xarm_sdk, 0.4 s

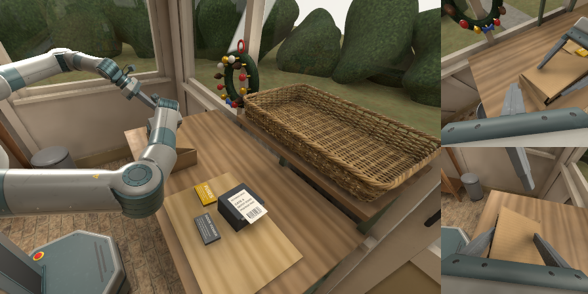R 662 20 116, 8 65 -76, 100 -7 5, 107. L 689 155 172, 59 -32 -74, -48 -88 0, 0. Base. Camera 427 -770 642, 46 64 -61, 83 -56 3
right.set_servo_cartesian([661.6, 19.7, 116.0, 176.1, -40.4, 88.8])
right.set_gripper_position(709)
left.set_servo_cartesian([689.0, 154.6, 171.5, 180.0, -42.3, -28.4])
left.set_gripper_position(0)
base.move(0.0, 0.0, 0.0)

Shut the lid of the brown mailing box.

right.set_servo_cartesian([647.4, 20.2, 104.0, 183.5, -40.1, 84.0])
right.set_gripper_position(840)
left.set_servo_cartesian([690.4, 154.9, 172.0, 180.0, -42.3, -28.6])
base.move(0.1, 0.1, 0.0)
